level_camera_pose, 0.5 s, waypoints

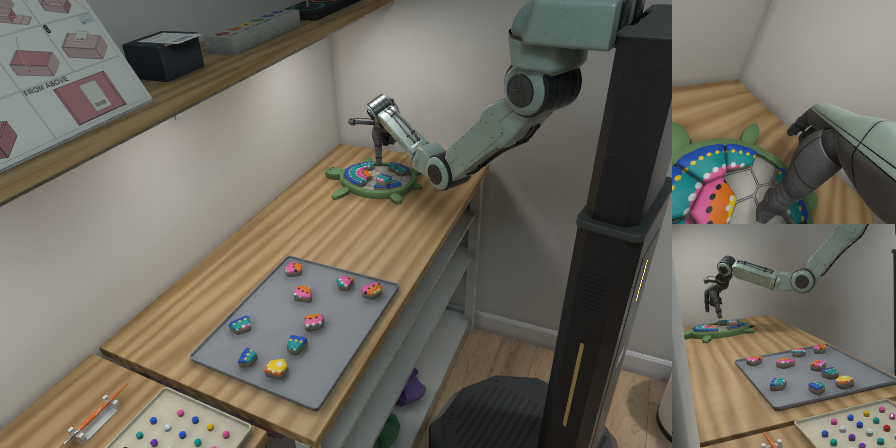R 94 807 1730, -1 99 10, 24 -9 97, 83, tips 20 -13 147, 20 125 148, 8 52 90, -13 48 80. Base. Camera 893, -5 53 84, 100 9 0
R523702683499599510524491597083t500500500i500500500m500500500r500500500 B500500500

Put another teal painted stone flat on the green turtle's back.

R522698664501600506549494587057t499520501i499485501 B501500500
